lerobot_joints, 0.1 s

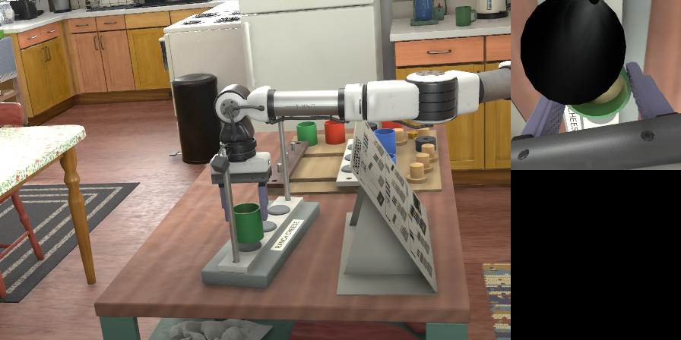R joints -48 93 89 47 89 92 90, 864 290 970, 0 1 -100, 100 2 0, 61. Torso joints 679. Base. Camera 530 1575 1501, 22 -92 -31, -98 -20 -10
{"j1.pos": -48.3, "j2.pos": 92.8, "j3.pos": 89.4, "j4.pos": 46.8, "j5.pos": 88.8, "j6.pos": 92.4, "j7.pos": 90.2, "grip.pos": 55, "t1.pos": 679.4, "forward.pos": 0.0, "left.pos": 0.0, "turn_left.pos": 0.0}

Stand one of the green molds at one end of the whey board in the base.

{"j1.pos": -48.0, "j2.pos": 92.7, "j3.pos": 89.4, "j4.pos": 46.4, "j5.pos": 88.8, "j6.pos": 92.3, "j7.pos": 90.4, "grip.pos": 52, "t1.pos": 679.4, "forward.pos": 0.0, "left.pos": 0.0, "turn_left.pos": 0.0}
